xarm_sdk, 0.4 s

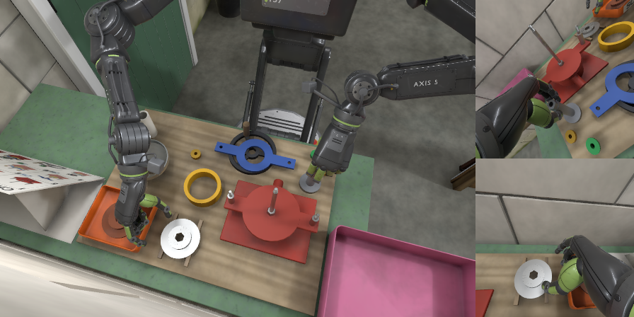R 664 -194 89, 17 45 -88, 93 -36 -1, 46, tips 15 5 123, 15 88 123, 6 43 74, -10 39 64, -22 40 59. L 423 145 111, 1 -1 -100, -98 18 -1, 15, tips 15 -32 124, 24 -62 125, 6 -61 125, -10 -43 56, -22 -42 51. Base. Camera 778 65 787, -43 -15 -89, -27 96 -3
right.set_servo_cartesian([664.3, -193.5, 88.5, -179.5, -28.9, 68.6])
right.set_gripper_position(405)
right.move_thumb(15.0, 5.2, 123.5)
right.move_index(15.2, 88.5, 123.5)
right.move_middle(6.1, 43.3, 73.7)
right.move_ring(-9.7, 39.4, 63.9)
right.move_little(-21.6, 39.5, 58.5)
left.set_servo_cartesian([423.1, 145.3, 110.6, -179.5, -0.5, -100.2])
left.set_gripper_position(131)
left.move_thumb(15.3, -31.6, 124.1)
left.move_index(23.9, -61.7, 124.6)
left.move_middle(6.1, -61.3, 125.4)
left.move_ring(-9.9, -43.1, 56.1)
left.move_little(-21.8, -42.1, 50.7)
base.move(0.0, 0.0, 0.0)

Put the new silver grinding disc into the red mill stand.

right.set_servo_cartesian([668.6, -148.9, 79.0, -179.8, -29.1, 74.1])
right.set_gripper_position(420)
right.move_thumb(15.5, 4.0, 123.0)
right.move_index(15.2, 88.7, 123.4)
right.move_middle(6.1, 43.7, 74.4)
right.move_ring(-9.7, 40.2, 65.3)
right.move_little(-21.3, 39.4, 58.8)
left.set_servo_cartesian([422.7, 146.1, 105.9, -180.1, -0.4, -100.1])
left.set_gripper_position(2)
left.move_thumb(18.5, -56.5, 115.1)
left.move_index(21.5, -50.8, 121.2)
left.move_middle(5.9, -53.2, 122.5)
left.move_ring(-10.1, -42.5, 56.0)
left.move_little(-21.5, -42.1, 50.6)
base.move(0.0, -0.1, 0.0)
